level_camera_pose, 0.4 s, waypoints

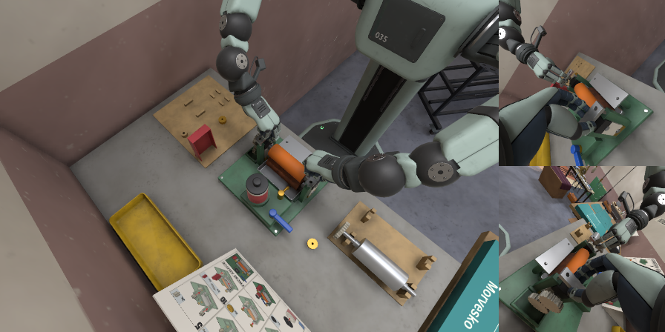R 21 558 360, -1 100 -1, 69 0 -72, 15, tips 13 25 104, 20 52 106, 5 53 105, -9 34 50. L 140 558 237, 0 100 0, 69 0 -72, 16, tips 13 -25 105, 20 -54 105, 5 -53 106, -8 -34 51. Base. Camera 715, -4 90 43, 100 5 0
R505639340499600499569500428015t500500500i500500500m500500500r500500500 L535639309500600500569500428016t500500500i500500500m500500500r500500500 B500500500

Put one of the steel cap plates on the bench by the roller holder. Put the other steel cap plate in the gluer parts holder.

R500643354499600499570500428001t501512497i499493498m500494498r500501498 L547643307500600500569500428001t501489497i499505499m499507498r500500497
